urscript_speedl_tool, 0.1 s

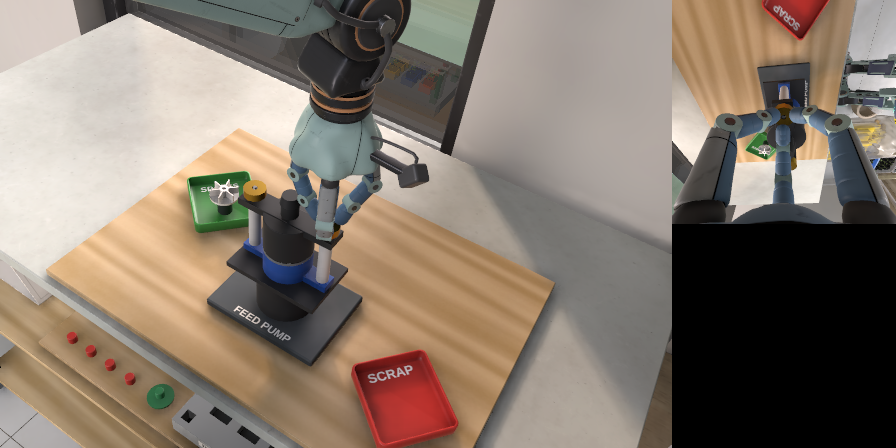R 35 480 486, 1 100 1, -92 1 -39, 14, tips 0 -14 145, 13 9 146, -14 7 146. Camera 689, 6 71 70, 100 -9 0

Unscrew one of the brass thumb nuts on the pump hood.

speedl(in_tool([0.001, -0.003, -0.005, 0.00, 0.00, 0.00]), a=5)
rq_move(255)
set_thumb([0.000, 0.000, 0.000])
set_index([0.000, 0.011, 0.000])
set_middle([0.000, 0.000, 0.000])
